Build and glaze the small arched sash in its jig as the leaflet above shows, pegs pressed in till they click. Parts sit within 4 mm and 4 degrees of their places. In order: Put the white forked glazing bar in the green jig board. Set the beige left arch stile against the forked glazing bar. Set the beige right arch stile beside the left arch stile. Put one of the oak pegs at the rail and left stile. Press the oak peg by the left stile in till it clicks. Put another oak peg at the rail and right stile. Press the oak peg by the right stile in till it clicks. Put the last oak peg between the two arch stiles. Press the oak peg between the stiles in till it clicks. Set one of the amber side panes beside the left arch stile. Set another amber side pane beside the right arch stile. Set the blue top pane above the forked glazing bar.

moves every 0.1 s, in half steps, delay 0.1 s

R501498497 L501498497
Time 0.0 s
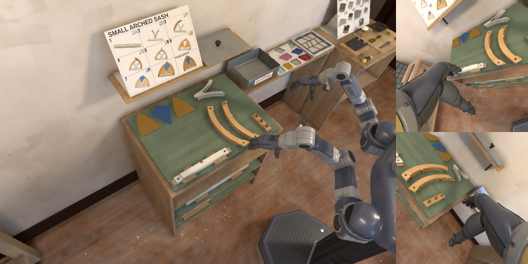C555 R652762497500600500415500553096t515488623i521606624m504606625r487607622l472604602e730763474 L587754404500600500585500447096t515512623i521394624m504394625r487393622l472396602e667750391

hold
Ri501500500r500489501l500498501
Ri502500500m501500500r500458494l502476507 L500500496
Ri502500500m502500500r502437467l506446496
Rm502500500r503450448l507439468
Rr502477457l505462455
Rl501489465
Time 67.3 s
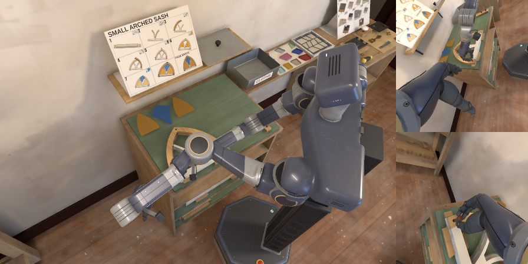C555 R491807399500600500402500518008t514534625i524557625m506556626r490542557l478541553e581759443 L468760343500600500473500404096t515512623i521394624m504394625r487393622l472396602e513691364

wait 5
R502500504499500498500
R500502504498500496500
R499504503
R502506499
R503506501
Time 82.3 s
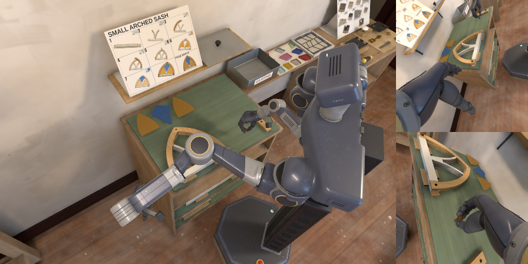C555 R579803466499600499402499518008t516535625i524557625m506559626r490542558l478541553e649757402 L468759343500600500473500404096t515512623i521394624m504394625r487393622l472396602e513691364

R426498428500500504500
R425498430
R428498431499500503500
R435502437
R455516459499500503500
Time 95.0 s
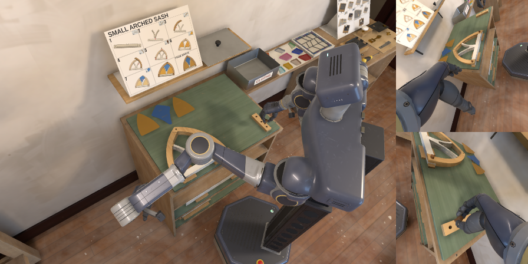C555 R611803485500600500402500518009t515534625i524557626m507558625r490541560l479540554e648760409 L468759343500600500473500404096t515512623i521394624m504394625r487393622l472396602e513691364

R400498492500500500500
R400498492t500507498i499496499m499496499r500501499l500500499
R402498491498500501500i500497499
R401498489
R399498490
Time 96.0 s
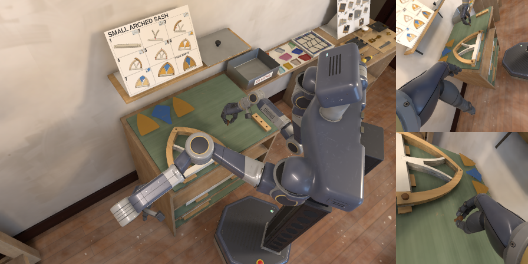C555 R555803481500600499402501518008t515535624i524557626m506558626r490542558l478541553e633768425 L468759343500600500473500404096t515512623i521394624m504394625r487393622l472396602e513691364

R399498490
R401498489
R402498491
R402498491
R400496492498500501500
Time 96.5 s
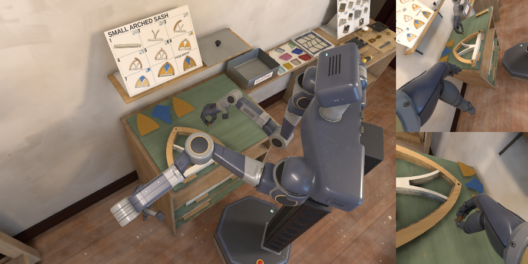C555 R527803478501600497402501518008t515535625i524556626m506558626r490543558l478541553e613770433 L468759343500600500473500404096t515512623i521394624m504394625r487393622l472396602e513691364

R400496492
R402498491
R402498491
R405498492
R415500492
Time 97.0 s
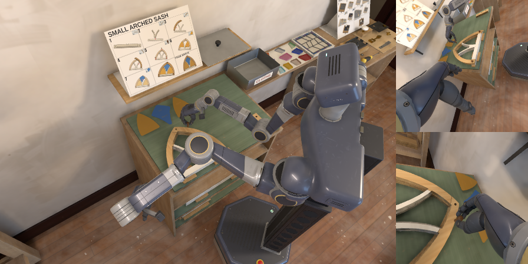C555 R499803476501600496402502518008t515535625i524556626m506558626r490543558l478541553e591764439 L468760343500600500473500404096t515512623i521394624m504394625r487393622l472396602e513691364

R445514494
R475526498
R494520501
Rt500507498m500496498
R504500500t499505499i499497499m500497499r500500501
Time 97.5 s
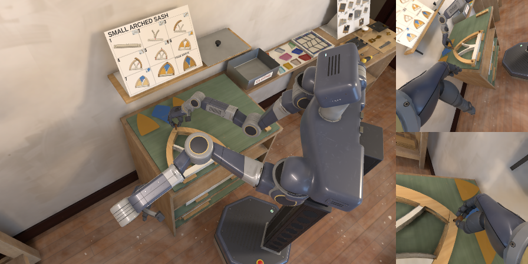C555 R485807475501600497402501518008t515535625i524556626m506558626r490543558l478541553e581759441 L468760343500600500473500404096t515512623i521394624m504394625r487393622l472396602e513691364

Rr500499501l501500501
hold
Rt500506498l501499501
hold
hold
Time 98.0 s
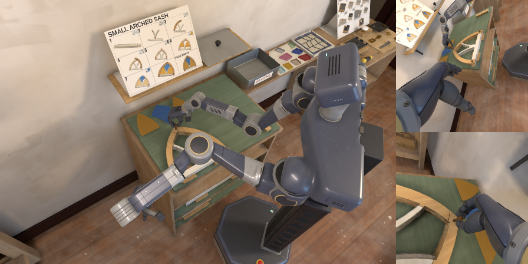C555 R485807475500600497402501518008t515534625i524556626m506558626r490542559l479541553e581759441 L468759343500600500473500404096t515512623i521394624m504394625r487393622l472396602e513691364

hold
hold
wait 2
R502498499503500503500
R503500497504500505500
R503500497503500503500
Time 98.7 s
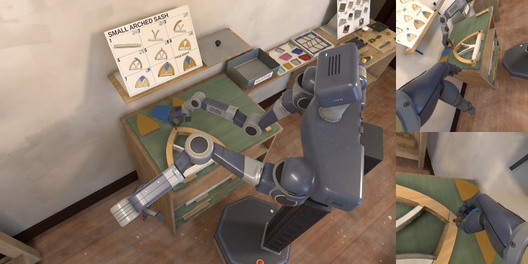C555 R485807475500600498402500518008t515534624i524556626m506558626r490541559l479540554e582759441 L468760343500600500473500404096t515512623i521394624m504394625r487393622l472396602e513691364

hold
hold
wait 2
R503500501501500502500
R503502501502500504500
R504504500
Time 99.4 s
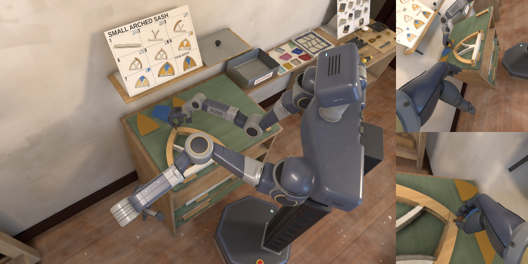C555 R485807475498600499402498518008t515534624i524556626m506558626r490541559l479540554e583760441 L468760343500600500473500404096t515512623i521394624m504394625r487393622l472396602e513691364

R502504499
R502506499
R502506499
R503504501
Rt501506499m500496498r500500501
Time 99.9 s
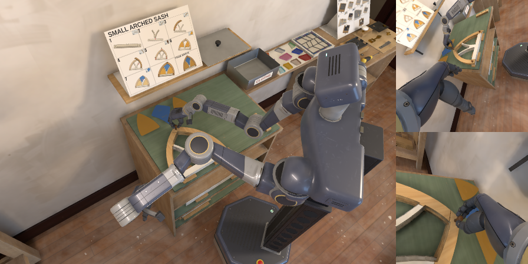C555 R485809475497600500402497518008t515534624i524556626m506558626r490541559l479540554e583760440 L468759343500600500473500404096t515512623i521394624m504394625r487393622l472396602e513691364

hold
hold
hold
R502500499503500501500
R502502499
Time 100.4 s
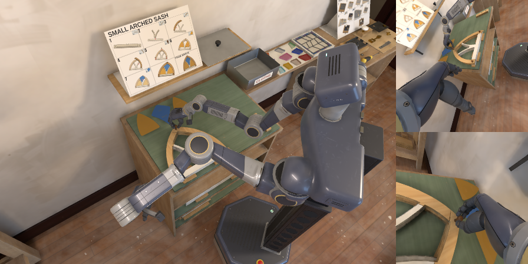C555 R485809475497600500402497518008t515534625i524556626m506558626r490541560l479540554e583760440 L468759343500600500473500404096t515512623i521394624m504394625r487393622l472396602e513691364

R502504499
R502506499
R502506499
R504506500
R504506500t501507498
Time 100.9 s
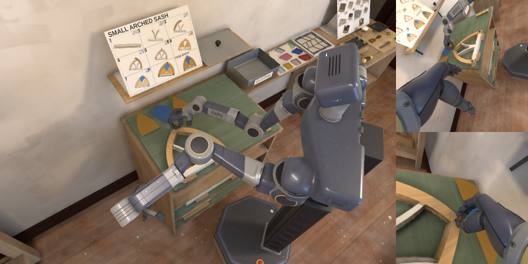C555 R485811475497600501402496518008t515534625i524556626m506558626r490541560l479540554e584761440 L468759343500600500473500404096t515512623i521394624m504394625r487393622l472396602e513691364

Rt501508498i499496499r500500499
Ri499496498l500501499
Rr500501498
Rl500501499
hold
Rt500506498i499497499m500497499
Rt500502500i500499500m500499500
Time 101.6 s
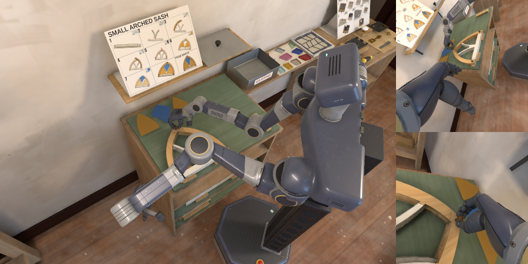C555 R485811475497600501402496518008t515534625i524556625m506558626r490542558l478541553e584761440 L468759343500600500473500404096t515512623i521394624m504394625r487393622l472396602e513691364

Rt500499500i500501500m500501500
Rt500498500i500502500m500502500
Rt500497500i500504500m500504500
Rt500496500i500504500m500504500
Rt500493500i500509500m500508500r500500502l500499502
Rt500495499l500498505
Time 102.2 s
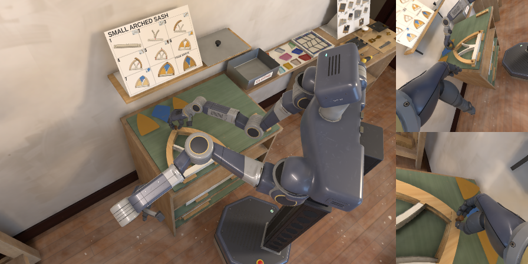C555 R485812475497600501402497518015t515531625i524560625m506562626r490542558l478541553e584761440 L468760343500600500473500404096t515512623i521394624m504394625r487393622l472396602e513691364

Rm500504499r500497504
Rr500498504l500500503
Rr500498504l501500502
Rr500500502
Rr500500502
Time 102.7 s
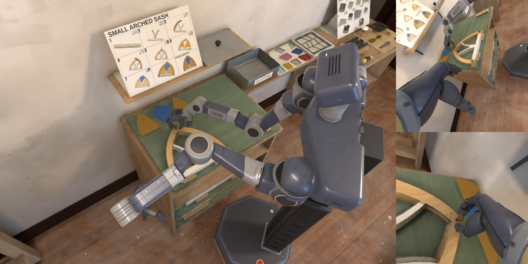C555 R485812475497600501402497518027t515526624i524567625m506568625r490540563l478540558e584761440 L468759343500600500473500404096t515512623i521394624m504394625r487393622l472396602e513691364

Rt500501500r500500502l500500501
hold
R502494499
R502480499
R498466501
R486472504499500498500
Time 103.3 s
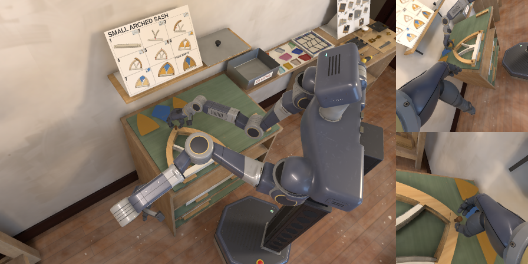C555 R485809475497600501402497518026t515527624i524567625m506568625r490540566l479539559e584761440 L468759343500600500473500404096t515512623i521394624m504394625r487393622l472396602e513691364

R474486510498500495500
R475500509
R483508505501500497500
R495514502
R503518501500502500500
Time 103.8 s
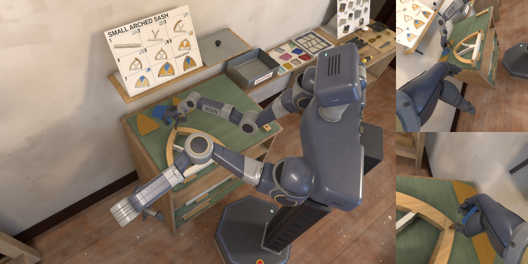C555 R479807477500600501402500518026t515527624i524567625m506568625r490540566l479539559e577756443 L468760343500600500473500404096t515512623i521394624m504394625r487393622l472396602e513691364

R506524499
R504524500t500499501m500500501
R504528500
R505532502
hold
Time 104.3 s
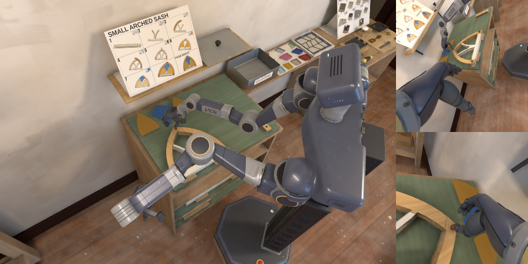C555 R479810476500600500402500519028t516525625i524567625m506568626r490540566l479539559e576755443 L468759343500600500473500404096t515512623i521394624m504394625r487393622l472396602e513691364

R506520499t499502500
R506518499
Rt498504499
hold
Rt499505499
R506514499t499506500i500498500m500498500
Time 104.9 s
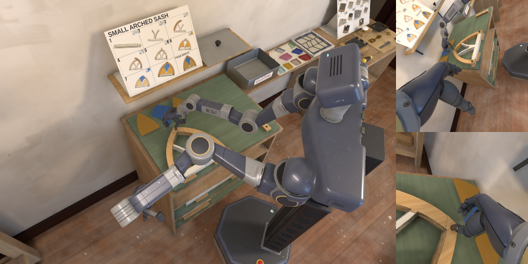C555 R479811476500600500402500519029t515524625i524567625m506568626r490540566l479539559e575755444 L468759343500600500473500404096t515512623i521394624m504394625r487393622l472396602e513691364

R506494499t500506499m500497499r500501499
R504470500t500509498i499497499m500496498r500500497l500500497
R502446499504504509500t500501500i500499500m500499500r500500501l501500500
R504438494508510514500l500500501
R506446489510516517500r500500502
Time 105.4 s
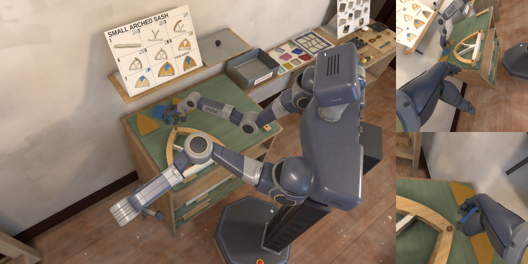C555 R478804477497600502402496521020t515530624i524565625m506565625r490540565l479539558e577757442 L467760343500600500473500404096t515512623i521394624m504394625r487393622l472396602e513691364

R503454488512520523500
R499460487513522525500
R497462488512522523500
R498462490514520522500
R500460489515520524500
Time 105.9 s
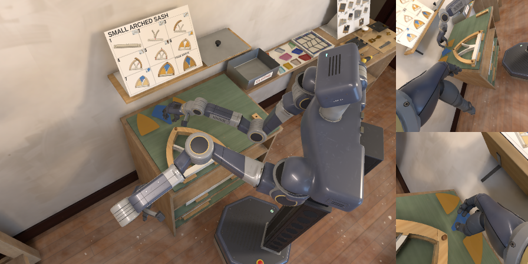C555 R477791474478596517411473537022t515528624i524565625m506565625r490540566l478539560e586762435 L468759343500600500473500404096t515512623i521394624m504394625r487393622l472396602e513691364

R501460487513522525500
R501460487513522525500e511504471
R499460487515522524500
R497462488515520524500
R498462490513520525500
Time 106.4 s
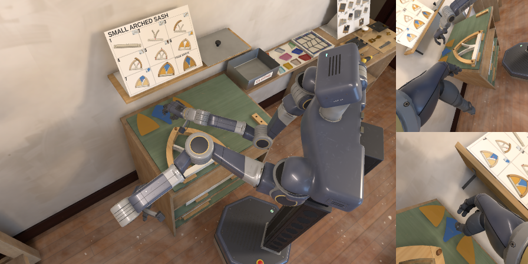C555 R476780471462585535429449548022t515528624i524565625m506565625r490540566l478539560e591764428 L468759343500600500473500404096t515512623i521394624m504394625r487393622l472396602e513691364

R498462490512522523500
R498462490514522522500
R498464490514518522500
R499474492510514517500
R500482496506510513500
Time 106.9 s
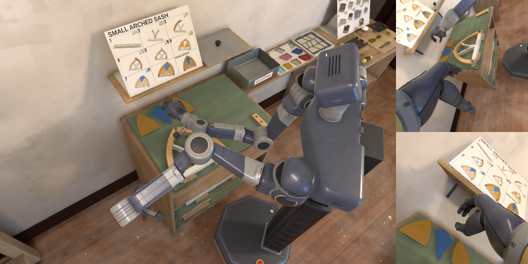C555 R474770469453571553451429551022t515528624i524565625m506565625r490540566l478539560e590764426 L468760343500600500473500404096t515512623i521394624m504394625r487393622l472396602e513691364

R502490499
R503496501501502502500
hold
hold
R504502500 L504502500
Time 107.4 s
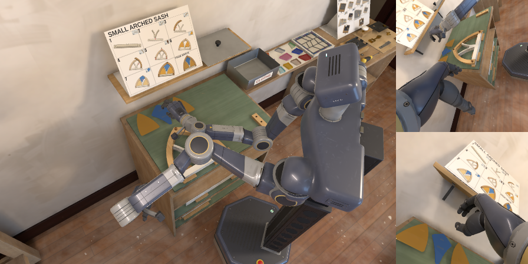C555 R474768468452568556456427552022t515528624i524565625m506565625r490540566l478539560e589763425 L468760343500600500473500404096t515512623i521394624m504394625r487393622l472396602e513691364

R503512501e497510499 L504512500e498514496
R503526501e495526498 L503524501e498528496
R503536501e496538500 L503536501e498540496
R503546501e498540501 L503546501e498548496
R503550501e498540501 L503550501e498548496
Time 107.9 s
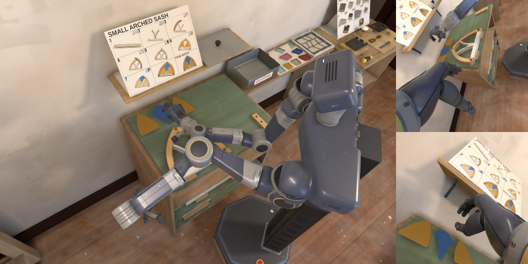C555 R474775468452568556456427552022t515528624i524565625m506565625r490540566l478539560e589768425 L468766343500600500473500404096t515512623i521394624m504394625r487393622l472396602e513696364

R503544501e496540502 L503542501e498544496
R503540501e496540502 L503540501e498544496
R503540501e497540499 L503540501e498544496
R503538501e497540499 L504540500e498544496
R503536501e496540500 L503536501e499542498
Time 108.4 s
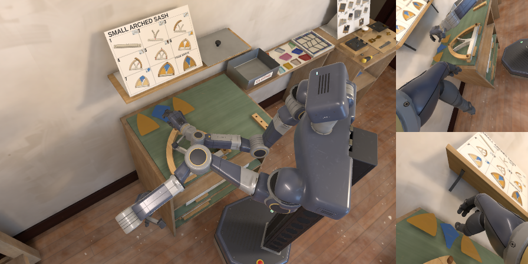C555 R474788468453568556456427552022t515528624i524565625m506565625r490540566l478539560e589780425 L468779343500600500473500404096t515512623i521394624m504394625r487393622l472396602e513708364

R503538501e496540502 L503538501e499542498
R503542501e498540501 L503540501e498544496
R503540501e497540499 L503540501e498544496
R504538498e497540499 L503538501e498542496
R502532499e496538500 L504532500e499538498
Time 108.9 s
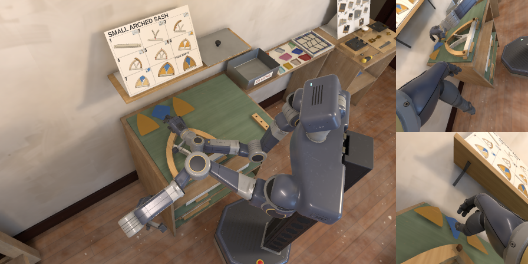C555 R474799468453568556456427552022t515528624i524565625m506565625r490540566l478539560e589792425 L468791343500600500473500404096t515512623i521394624m504394625r487393622l472396602e513720364

R503520501e496532500 L504520500e499528498
Le499512498
L503498501
hold
hold
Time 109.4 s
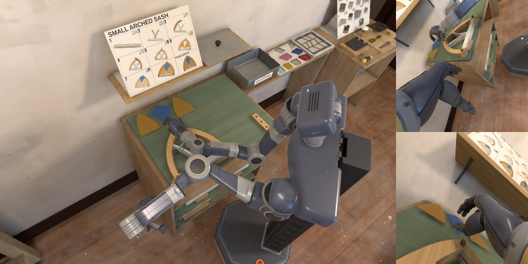C555 R474802468452568556456427552022t515528624i524565625m506565625r490540566l478539560e589798425 L468794343500600500473500404096t515512623i521394624m504394625r487393622l472396602e513725364

R503502501
B500501499
B503509496
B508523491
B512536485
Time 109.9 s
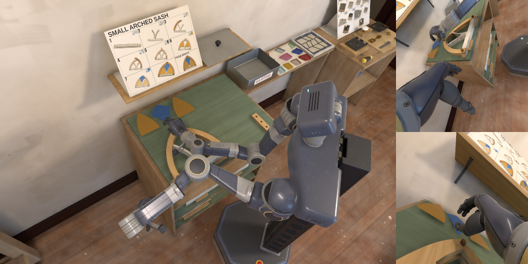C555 R474803468453568556457427552022t515528624i524565625m506565625r490540566l478539560e589798424 L467794343500600499472499404096t515512623i521394624m504394625r487393622l472396602e512725363

B515545480
B517550479
B516549480
B514542482
B510531486
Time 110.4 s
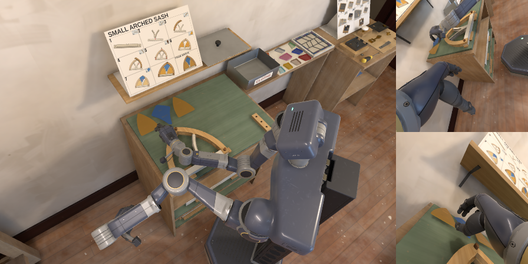C555 R462803457457568560460427555022t515528624i524565625m506565625r490540566l478539560e576798407 L446795333501600500465500406096t515512623i521394624m504394625r487393622l472396602e495725351

B506517492
hold
hold
hold
hold
